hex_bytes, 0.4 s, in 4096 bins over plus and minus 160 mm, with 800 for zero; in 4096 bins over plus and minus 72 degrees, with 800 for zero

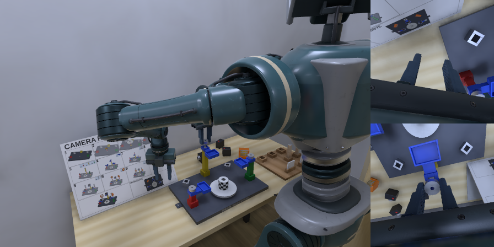R 59 462 861, -2 100 3, -87 0 -49, 26. L -121 560 751, 0 100 1, 100 0 -8, 41. Base. Camera 662, -2 40 92, 100 6 0

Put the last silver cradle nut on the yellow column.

8027FB8A0800800800FD3800800800800800800A1B800800800
